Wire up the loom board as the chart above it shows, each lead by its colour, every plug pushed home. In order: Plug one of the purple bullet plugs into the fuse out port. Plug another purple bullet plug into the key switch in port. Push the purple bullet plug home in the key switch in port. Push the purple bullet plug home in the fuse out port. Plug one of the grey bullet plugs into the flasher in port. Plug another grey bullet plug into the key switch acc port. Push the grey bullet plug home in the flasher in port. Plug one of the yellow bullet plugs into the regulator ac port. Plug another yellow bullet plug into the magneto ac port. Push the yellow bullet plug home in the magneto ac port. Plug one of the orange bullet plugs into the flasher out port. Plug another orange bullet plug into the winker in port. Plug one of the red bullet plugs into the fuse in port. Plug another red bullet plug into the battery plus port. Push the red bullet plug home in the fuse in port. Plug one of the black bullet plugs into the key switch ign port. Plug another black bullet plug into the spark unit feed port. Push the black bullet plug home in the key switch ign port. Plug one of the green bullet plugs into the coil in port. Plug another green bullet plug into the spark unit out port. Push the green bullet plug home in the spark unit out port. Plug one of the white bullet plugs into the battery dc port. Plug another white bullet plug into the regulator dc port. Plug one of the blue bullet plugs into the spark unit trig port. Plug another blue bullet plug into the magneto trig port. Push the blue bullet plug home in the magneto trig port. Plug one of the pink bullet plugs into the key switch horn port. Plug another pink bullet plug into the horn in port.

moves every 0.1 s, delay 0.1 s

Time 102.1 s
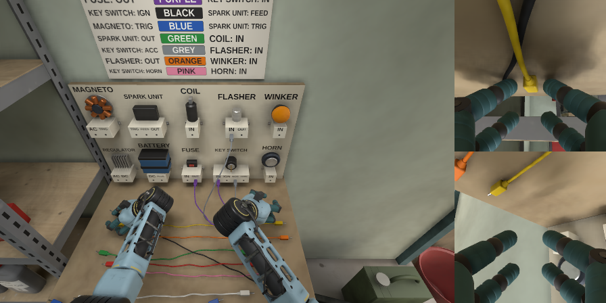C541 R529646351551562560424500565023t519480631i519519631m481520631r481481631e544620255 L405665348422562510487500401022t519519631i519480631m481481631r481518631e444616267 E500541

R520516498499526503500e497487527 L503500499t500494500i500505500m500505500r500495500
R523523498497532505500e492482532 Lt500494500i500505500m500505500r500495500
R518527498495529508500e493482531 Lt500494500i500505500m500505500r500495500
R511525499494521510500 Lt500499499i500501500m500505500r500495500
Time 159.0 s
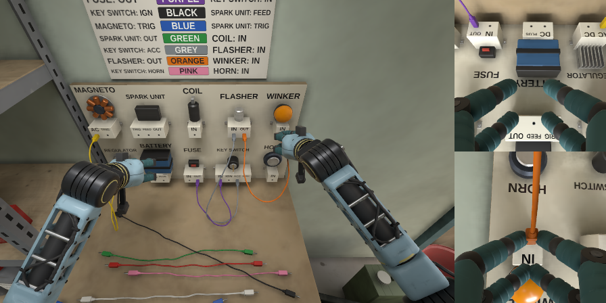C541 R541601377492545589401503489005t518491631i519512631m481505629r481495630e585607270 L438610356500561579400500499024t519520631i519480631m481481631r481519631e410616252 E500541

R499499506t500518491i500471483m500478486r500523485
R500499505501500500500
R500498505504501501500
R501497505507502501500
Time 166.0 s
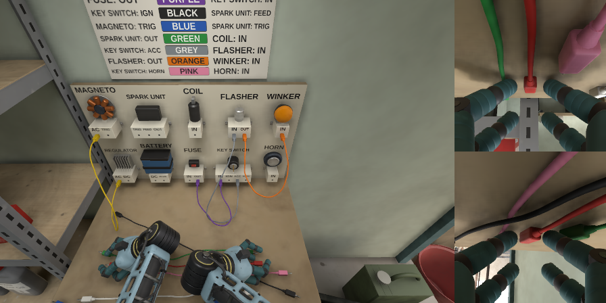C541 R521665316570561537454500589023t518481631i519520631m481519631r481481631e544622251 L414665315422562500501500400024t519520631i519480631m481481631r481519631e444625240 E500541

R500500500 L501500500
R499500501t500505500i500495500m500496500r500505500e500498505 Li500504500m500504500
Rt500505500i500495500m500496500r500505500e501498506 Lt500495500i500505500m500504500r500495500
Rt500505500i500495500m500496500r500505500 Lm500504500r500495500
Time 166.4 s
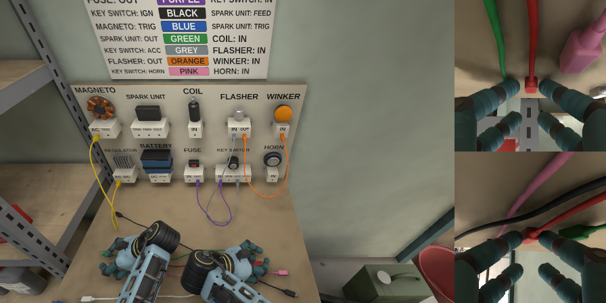C541 R521665317570561537454500589013t518486631i519515631m481515631r481485631e544622252 L414665315422562500501500400016t519515631i519483631m481484631r481515631e444625240 E500541

Rt500499500i500499500m500496500r500505500 Lt500495500i500505500m500504500
R500500499t500499500m500496501r500505500 Lt500495500i500505500m500504500r500495500
Rm500496501r500505500 Lt500495500i500506500m500504500r500495500
Rm500495500r500505500 Lt500501500i500501499m500504500
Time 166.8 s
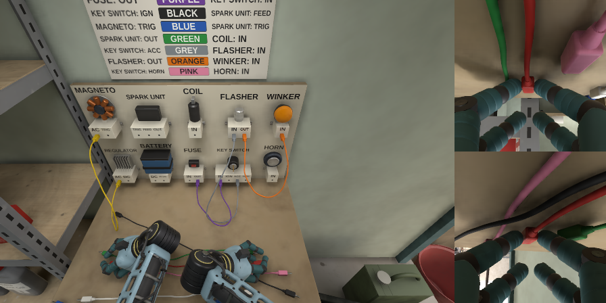C541 R521665317570561537454500589012t518486631i519514632m481511631r481491631e544621253 L414665315422562500500500400009t519510631i519485632m481489631r481510631e444625240 E500541

Rm500494500r500504500 Li500501499m500504500r500495500
Rt500507498i500489496m500490496r500509496 Lm500505500r500495500
Rt500517492i500475487m500477486r500522486 Lm500505500r500495500
R500497499500499500500t500519491i500472485m500474483r500526483 L500498499m500505500r500494500
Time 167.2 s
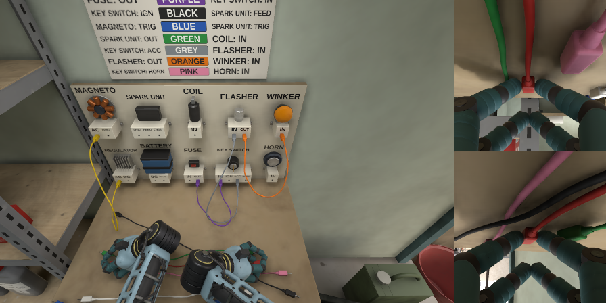C541 R521665317570561537454500589008t518487631i519512631m481506631r481495631e544621253 L414665315422562500500500400011t519511631i519484631m481492632r481506632e444625240 E500541

R500487499500497500500i500473485r500526483e503502495 L501488501500502500500m500507499
R500478499500493500500t500518491e506505489 L503477506500507501500t500499499i500502499m500504498r500496498
R501478499500483500500e513508477 L509473516501517501500t500484493i500523489m500525486r500475485
R502484499500474500500t500521489i500469481m500471479r500530479e524510471 L514477525501527501500t500472483i500541472m500541466r500459465
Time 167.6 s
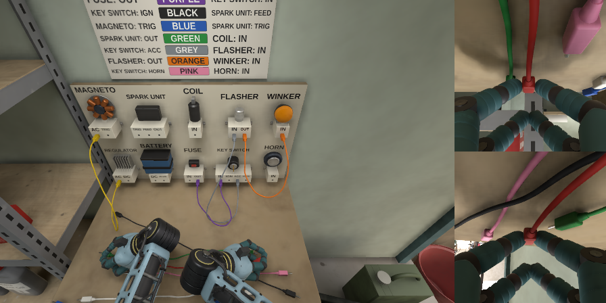C541 R520661317567562540449500586006t518489630i519511630m481506630r481496630e545622251 L415660316422562503496500400010t519511631i519485631m481493632r481505633e444625239 E500541

R501491499501467499500t500525486i500464476m500466474r500534474 L517483532502533501500t500465474i500548456m500548448r500452447
R499495499501465499500t500528483i500461471m500463469r500538468 L518488535502536502500r500453447
R494496501501464499500t500531480i500458465m500460463r500541462 L519490535502537502500t500468475m500547449
R487495503500464500500t500533477i500455459m500457457r500543456 L519491535501537502500t500468476
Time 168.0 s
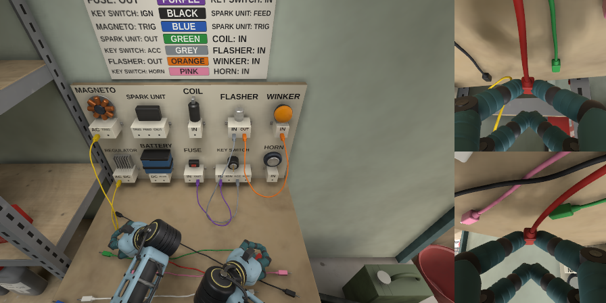C541 R520658318547562563420500560005t518489630i519510630m481505630r481496630e556625243 L421655329428560534458501409004t519508629i519487630m481495631r481503632e439626237 E500541

R473491506500465500500t500534475i500454456m500456454r500544453 L518491535501537501500
R459486509500465500500 L518491535502537501500
R446482512500466500500 L517491535502537501500
R437479515500467500500 L517490536502537501500
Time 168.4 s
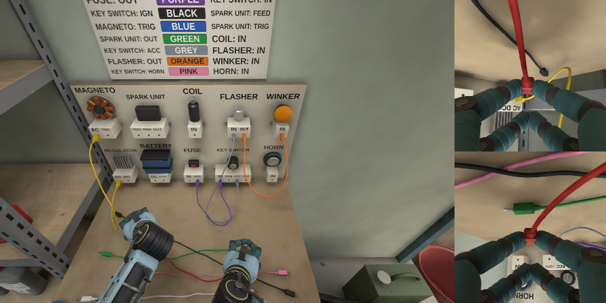C541 R509654320517562577402500521005t518490630i519510630m481505630r481496630e567624243 L427652342448559563423501436004t518508629i519487631m481495631r481503632e429625236 E500541

R432477517500467501500 L517491536502537500500
R432476520500468501500 L517493538502537500500
R439478530500471501500 L517501544501535500500
R449481543500476501500 L515509548501532501500
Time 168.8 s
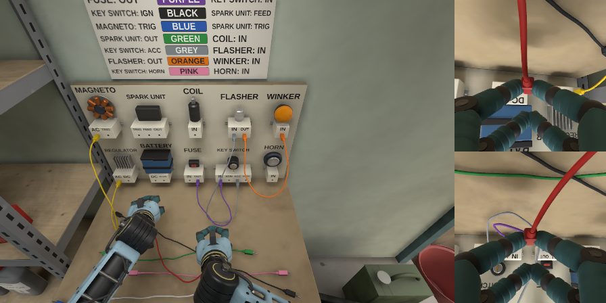C541 R485647327487562578401500483005t518490630i519511630m481505630r481496630e563623252 L435649355480557580403500475004t518508629i519487631m481495631r481503632e418622240 E500541

R466487559500484501500 L509515544501521500500
R482492567500491501500 L503517535
R494495560 L500513520
R500496545
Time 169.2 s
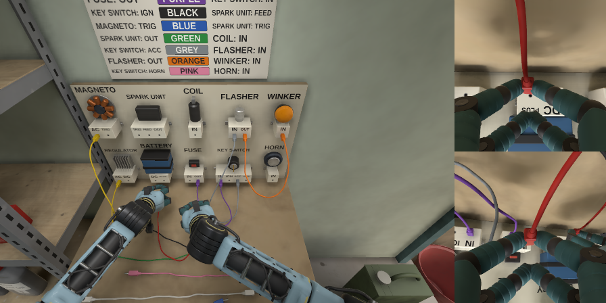C541 R473643346473562574406501465005t518490630i519510630m481505630r481496630e555617266 L438655370498556583400500498004t518508629i519487630m481495631r481503632e413617251 E500541

R502497525
R501498511
Rt501532478i500455459m500458458r500542457 Lt500469477i500548455
Rt501528483i500460468m500462467r500538466
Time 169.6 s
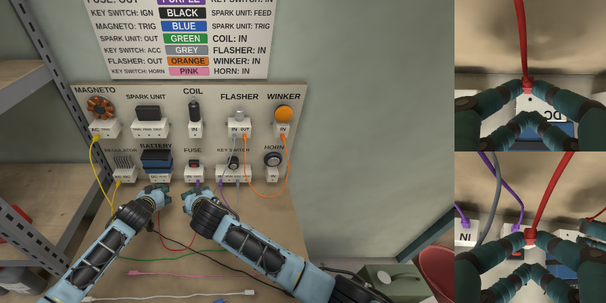C541 R473642356472562574407500464005t518490630i519510630m481505630r481496630e552613272 L438656371499556583400500498004t518508629i519487630m481495631r481503632e413617253 E500541

Rt500523487i500465476m500468475r500532474
Rt500518492i500472484m500474483r500526483
Rt500517492i500474485m500476484r500524484 L501499500501501500500
L500498505507504501500
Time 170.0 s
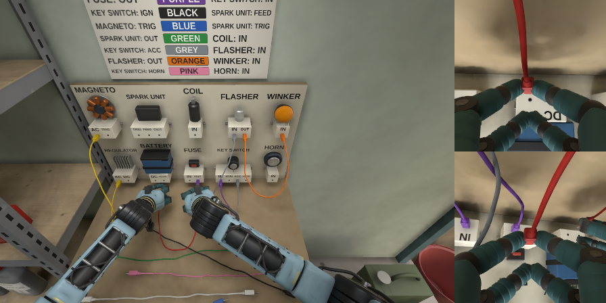C541 R473642356472562574406500465006t519489630i519511630m481506630r481496630e552612272 L438656371499556583400500498004t518508629i519487630m481495631r481503632e413616253 E500541

L498496511512507502500
L498497513511506502500
L499497513
L501498511
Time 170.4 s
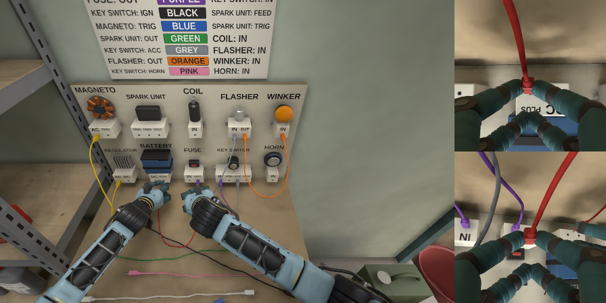C541 R473642356472562574406500465006t519489630i519511630m481506630r481496630e552612272 L437655375503547588400498505004t518508629i519487630m481495631r481503632e413616254 E500541

L501498508
L501499506
L501498506501500500500
L501497506504499500500
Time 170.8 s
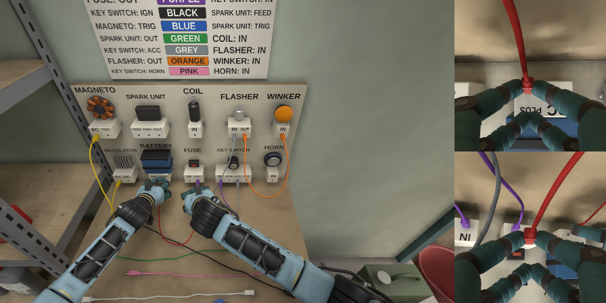C541 R473642356472562574406500465006t519489630i519511630m481506630r481496630e552612272 L437655378504546589400498505004t518508629i519487630m481495631r481503632e414616257 E500541

L501495506507499500500
L501497503506499500500
hold
hold
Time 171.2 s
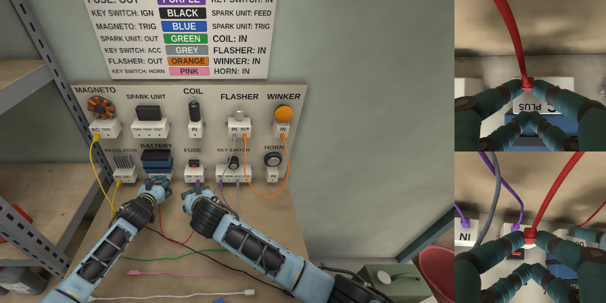C541 R473642356472562574406500465006t519489630i519511630m481506630r481496630e552612273 L437654380503541591400498504004t519508629i519487630m481495631r481503632e417617257 E500541

R501500500 L501498502
hold
hold
L501496504508498499500
L500495505514496498500
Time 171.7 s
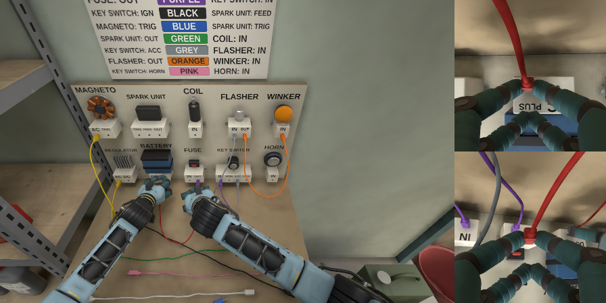C541 R473642356472562574406500465006t519489630i519511630m481506630r481496630e552612273 L437654380503541591400498504004t519508629i519487630m481495631r481503632e417617257 E500541

L500496506514496498500
L500497506510497499500t500470479i500548454
L500498508506498500500
L500498511
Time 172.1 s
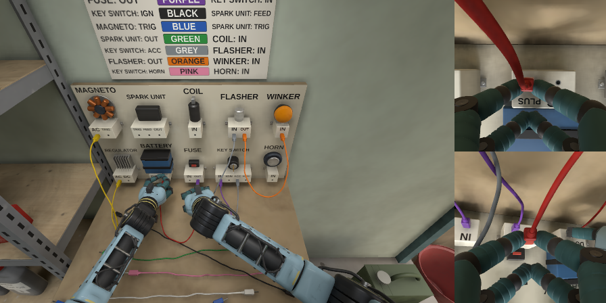C541 R473642356472561574406500465006t519489630i519511630m481506630r481496630e551612273 L437653382500529596400500500004t519508629i519487631m481495631r481503632e427621255 E500541

L501498511
L501498509t499468476i500547456
L501498510
hold
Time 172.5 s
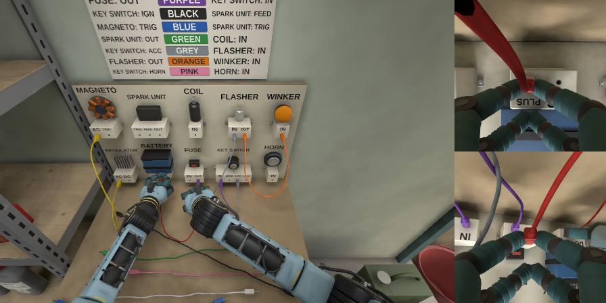C541 R473642357472561574406500465006t519489630i519511630m481506630r481496630e552612274 L437653384500527596400500500004t519508629i519487630m481495631r481503632e430621257 E500541

hold
hold
hold
L501498507t500482491i500529483m500530480r500470479
L501498504501500500500t500499500i500499500m500499500r500499500
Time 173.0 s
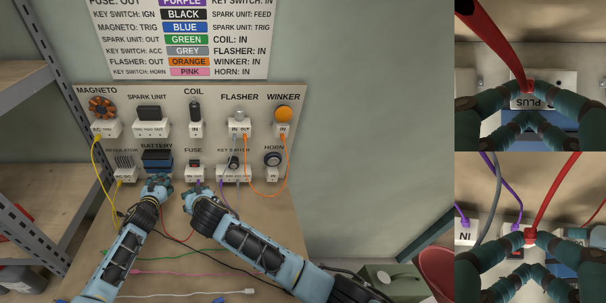C541 R473642357472561574406500465006t519489630i519511630m481506630r481496630e552612274 L437653384500527596400500500004t519508629i519487630m481495631r481503632e430621258 E500541

L501498502t500502500i500498500m500498500r500502500
L501499500500500500500t500504500i500496500m500496500r500504500
L502499499t500510500i500492500m500488499r500515499
L501497497499499500500t500512501i500491500m500487499r500519499
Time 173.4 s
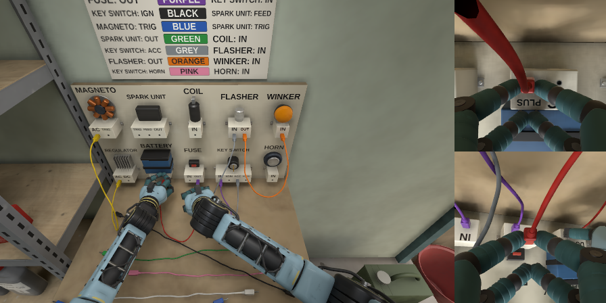C541 R473643356472562574406500465006t519489630i519511630m481506630r481496630e552612273 L437653383500527596400500500010t519511629i519484631m481492632r481505632e429621256 E500541

L500490489495499500500i500496500m500487499r500520498
L498482477490499500500t500502501i500501500m500494499r500511499
L498475462482500499500t500498501m500499500r500501500
L496474450476500499500r500496501
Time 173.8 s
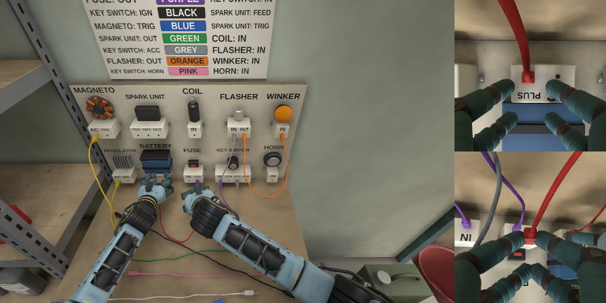C541 R473642356472562574406500465006t519489630i519511630m481506630r481496630e551612272 L436650379498532595400500498028t519522630i519478631m481479631r481524630e423620252 E500541

L485479446476501500500
L473486449480501500500m500501500
L468492461486501500500
L472495473491501500500
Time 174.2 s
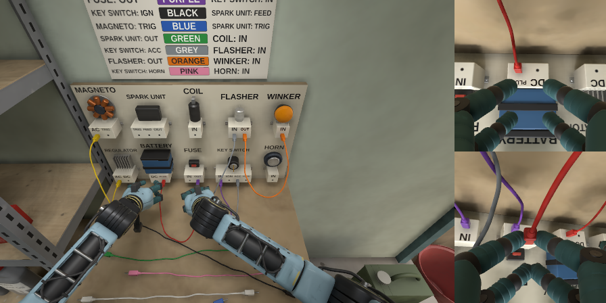C541 R473642356472562574406500465006t519489630i519511630m481506630r481496630e552612272 L432643362498555583400500498023t519519631i519480631m481480631r481520631e403614246 E500541

L483497485
hold
L499499497
hold
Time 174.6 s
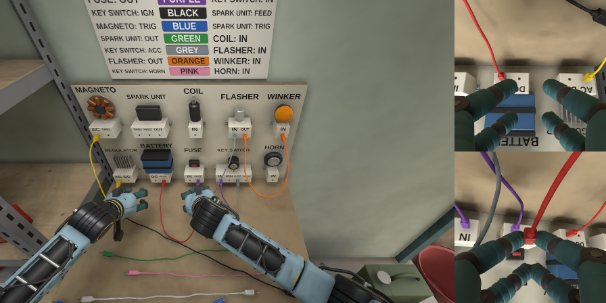C541 R473642356472562574406500465006t519489630i519511630m481506630r481496630e552612272 L424642356499562579400500499023t519519631i519480631m481480631r481520631e395608242 E500541

hold
hold
hold
R502499499 B500501500
R504499499 L503499499 B500502500
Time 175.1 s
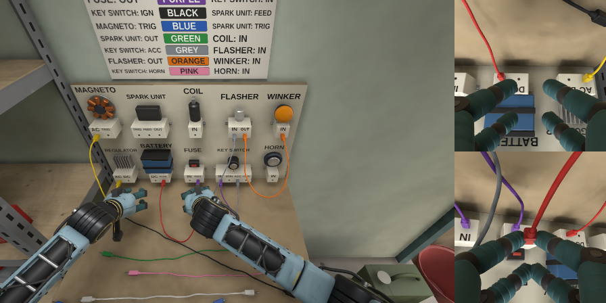C541 R473642356472562574406500465006t519489630i519511630m481506630r481496630e552612272 L424643355499562579400500499023t519519631i519480631m481480631r481520631e395608241 E500541

R505500499 L505499499 B500504500
R507500498 L507499499 B500506500
R509499498 L509499499 B500507500
R511499498 L511500498 B501508500
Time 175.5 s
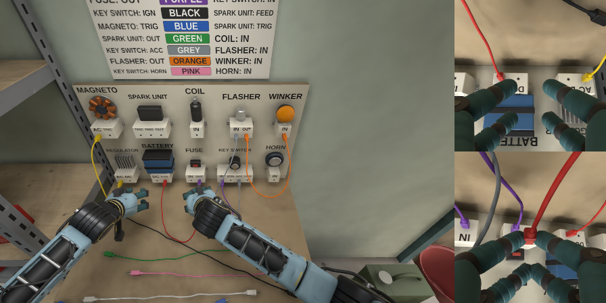C541 R474643356472562574406500465006t519489630i519511630m481506630r481496630e553613272 L425642355499562579400500499023t519519631i519480631m481480631r481520631e396609241 E500541

R513499499 L513499498 B501510500
R515500499 L515499499 B501512501
R515500499 L515499499 B500512501
R516499498 L516499498e513509503 B500513500
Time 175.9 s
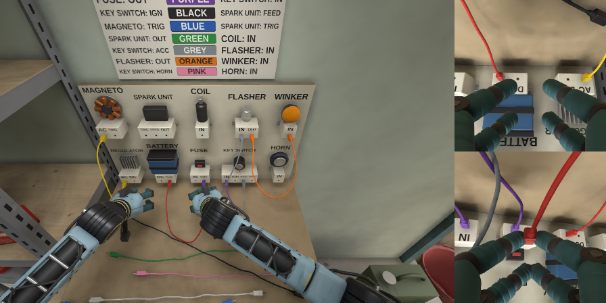C541 R479643356472562574406500465006t519489630i519511630m481506630r481496630e557613271 L430642355499562579400500499023t519519631i519480631m481480631r481520631e398610242 E500541

R518499498 L519499498e513509503 B501514500
R520499498 L520499498 B501515500
R520500499 L520500499 B501516501
R521500499 L520499499 B501517501
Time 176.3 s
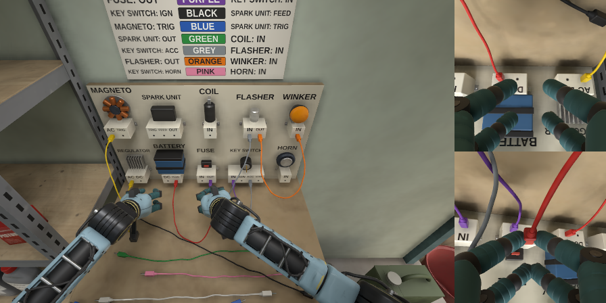C541 R485642355472562574406500465006t519489630i519511630m481506630r481496630e562614270 L436642355499562579400500499023t519519631i519480631m481480631r481520631e402613243 E500541

R521499498 L521499497 B501517501
R521499498 L521499498 B501516500
R521499498500501500500 L522499498 B501516500
R522500498 L522499498 B501516500
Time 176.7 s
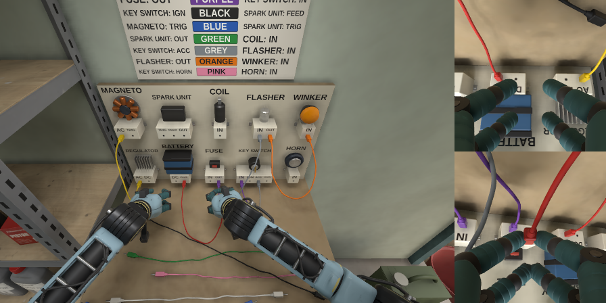C541 R492642355472562574406500465006t519489630i519511630m481506630r481496630e569614269 L443643355499562579400500499023t519519631i519480631m481480631r481520631e407615245 E500541

R521500498 L521499498 B500516501
R520499498 L520499498 B500516501
R519499498 L519499498 B501516500
R518499498 L518499498 B501515500
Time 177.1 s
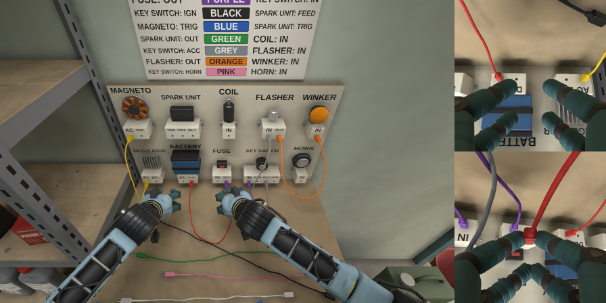C541 R499642355472562574406500465006t519489630i519511630m481506630r481496630e575614267 L450642354499562579400500499023t519519631i519480631m481480631r481520631e411617246 E500541

R517500499 L517500499 B501513500
R516500498 L516499499 B501512501
R515499498 L516499498 B500511501
R514499498 L514500498 B500510500
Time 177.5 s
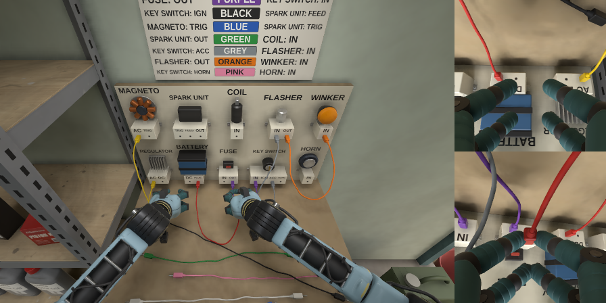C541 R505643354473562574406500465006t519489630i519511630m481506630r481496630e579613265 L456642354499562579400500499023t519519631i519480631m481480631r481520631e415619248 E500541

R511499498 L511499498 B500508500
R510500499 L509499498 B501507500
R508500499 L508499499 B500506500
R506500499 L506500499 B500504500
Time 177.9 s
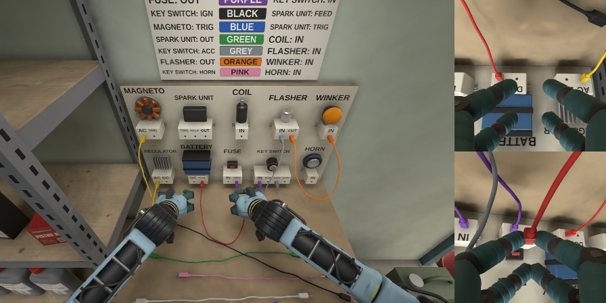C541 R509642354473562574406500465006t519489630i519511630m481506630r481496630e582613264 L460642354499562579400500499023t519519631i519480631m481480631r481520631e417620249 E500541

hold
R502499499
L502499499
hold
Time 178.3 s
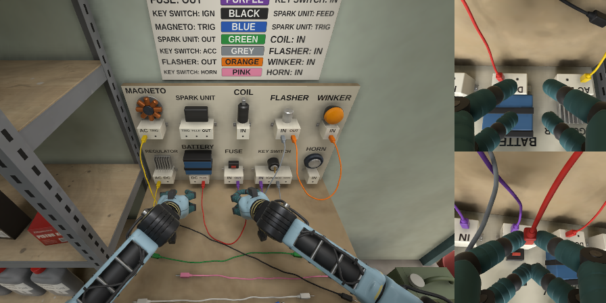C541 R510642354473562574406500465006t519489630i519511630m481506630r481496630e583613264 L461643354499562579400500499023t519519631i519480631m481480631r481520631e418620249 E500541

hold
hold
R494506507501505500500
R488515517502511500500
R480525529504519500500
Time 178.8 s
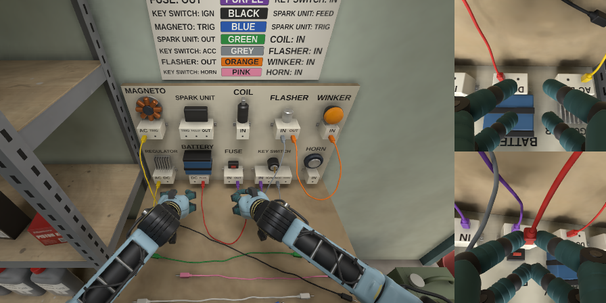C541 R509643355474561574406500467006t519489630i519511630m481506630r481496630e582613264 L461642354499562579400500499023t519519631i519480631m481480631r481520631e418620249 E500541

R474531535505524501500t500521489i500469480m500470479r500529479 L499500500
R474528532505522501500t500525486i500464475m500466474r500534473 L499500500500501500500
R479521523504517500500t500528483i500460470m500462468r500537468
R488512512502510500500t500530479i500457464m500459462r500540462
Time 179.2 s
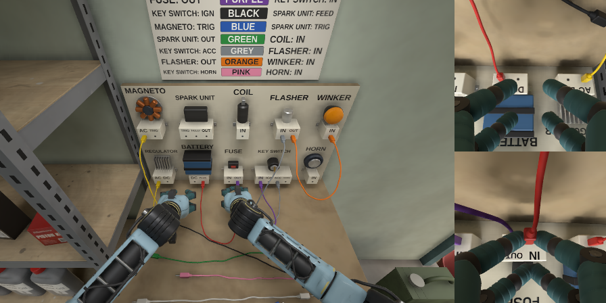C541 R502653367492558581400500491005t519489630i519511630m481506630r481496630e561616268 L461643354499562578400500499023t519519631i519480631m481480631r481520631e418620249 E500541

R495505504501505500500t500533476i500455458m500457456r500543456
Rt500534475i500453455m500456454r500543453
Rt500529480i500457463m500459462r500540461
Rt500525485i500462472m500464471r500535471
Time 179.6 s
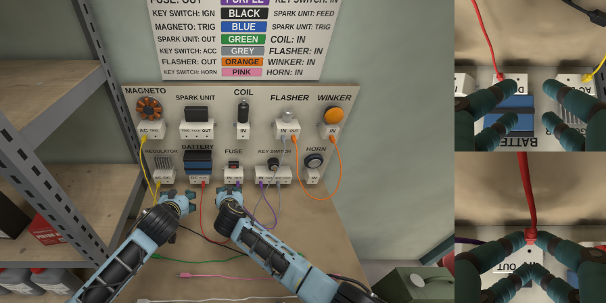C541 R499656370500556583400500499004t519490630i519511630m481505630r481496630e553614270 L461643354500562578400500500023t519519631i519480631m481480631r481520631e418620249 E500541

Rt500520490i500468480m500471479r500529479
R501499501502499500500t500516493i500473485m500476485r500524485
R501497507508494499500r500524484 L500499499
R502496513514488497500
R502496515512489497500
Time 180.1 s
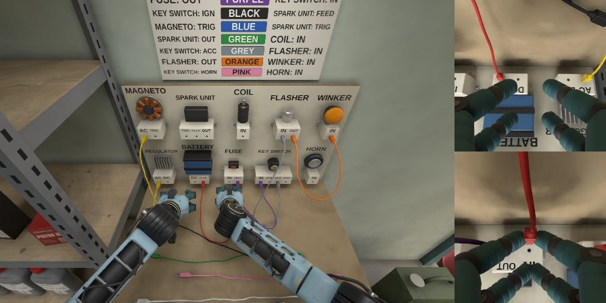C541 R499656371498554584400500498006t519489630i519511631m481506630r481496630e553614270 L461643354500562578400500500023t519519631i519480631m481480631r481520631e418620249 E500541

R501497514507493499500t500521489i500468480m500470479r500529479
R500498511i500469481m500471480
R500499508t500517491i500473485m500475484r500525484
R500499507
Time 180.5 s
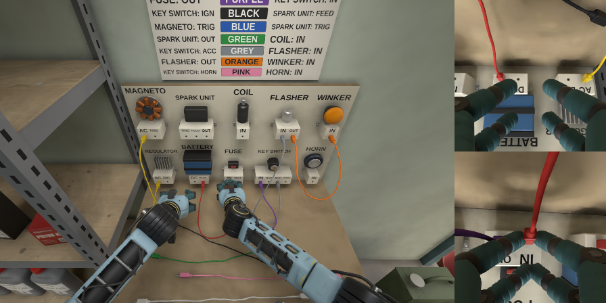C541 R499655376491545589401503488006t519489630i519511631m481506630r481496630e555613272 L461643354500562578400500500023t519519631i519480631m481480631r481520631e417620249 E500541

R501499506501500500500
R501497506504502500500
R501497505507503501500
R501497505t500519491i500471483m500473482r500527482
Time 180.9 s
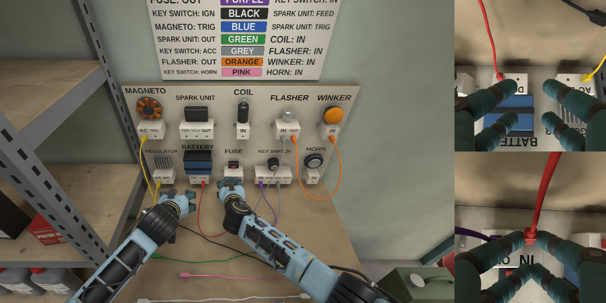C541 R499655379491543590401504488006t519489630i519511631m481506630r481496630e553612273 L461643354500562579400500500023t519519631i519480631m481480631r481520631e417620249 E500541

R502498504504501501500t500522488i500466478m500468477r500532476
Rt500525485i500462472m500464471r500535471
Rt500528482i500458466m500461466r500539465
Rt499530479i500455460m500458460r500541459
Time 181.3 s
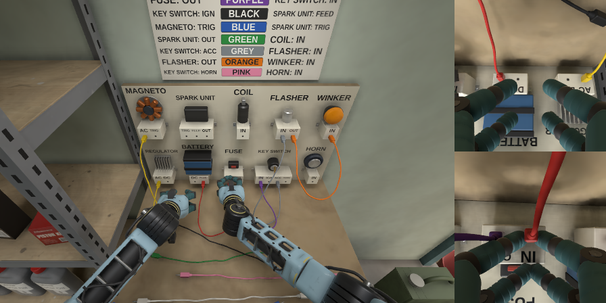C541 R500654380492539592400503491005t519490629i519511631m481506630r481496630e552612273 L461643354500562578400500500023t519519631i519480631m481480631r481520631e417620249 E500541

Rt499533476i500453454m500456454r500544453
R501499500501501500500
R502499501505504501500
R502498503510507502500
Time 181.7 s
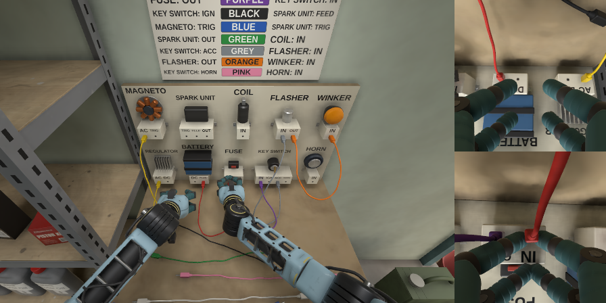C541 R500654380492538592400503491004t518491629i519511631m481505630r481497630e552612273 L461643354500562579400500500023t519519631i519480631m481480631r481520631e417620249 E500541

R502498505512507503500
R503497508510506502500
R504498510506504502500
R503498511503502501500
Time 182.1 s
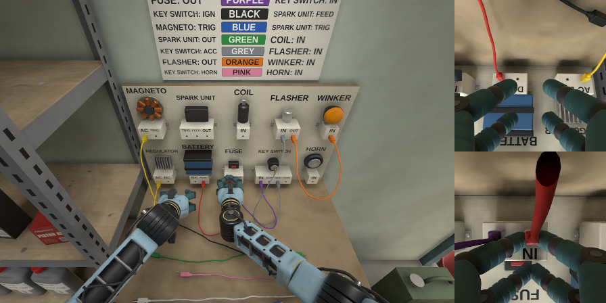C541 R500653381498528596400501498004t518491628i519512631m481505630r481497630e547611274 L461642355500562579400500500023t519519631i519480631m481480631r481520631e418620250 E500541

R504499510
R504500512t501531479
hold
L501501502500500500500
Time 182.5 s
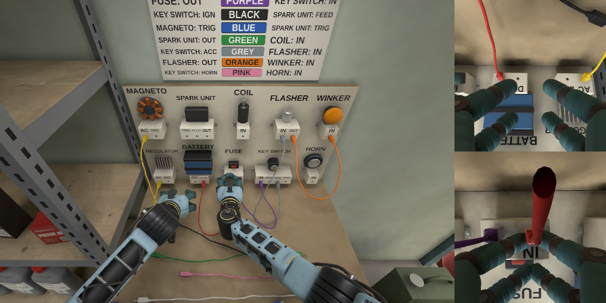C541 R500653384500526596400500500004t518492627i519512631m481505630r481497630e545610276 L461642355500562579400500500023t519519631i519480631m481480631r481520631e418620251 E500541

L501502503
hold
hold
hold
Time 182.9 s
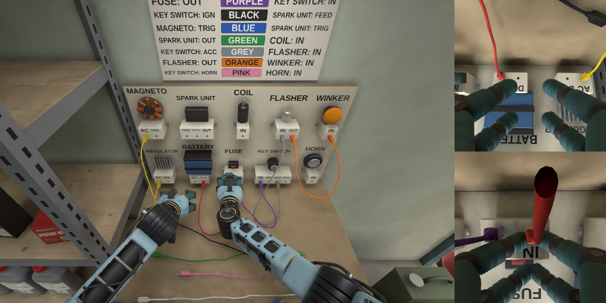C541 R500653384500527596400500500004t519492628i519512631m481505630r481497630e544609277 L461642355500561579400500500023t519519631i519480631m481480631r481520631e418620251 E500541

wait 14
R504501508t500521487i500463474m500466473r500533473
R503501505t500505498i500490496m500491496r500509496
R502501503t500498500i500501500m500502500r500498500
R501501501t500496501i500503500m500503500r500497500
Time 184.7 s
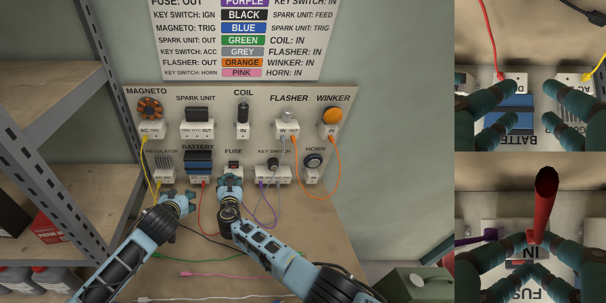C541 R500653384500527596400500500006t518492627i519514631m481506631r481496631e545610276 L461642355500562579400500500023t519519631i519480631m481480631r481520631e418620251 E500541

R501501500i500503500m500503500r500497500
R501502498
R501503495t501497501i500501500
R502504490t501497501
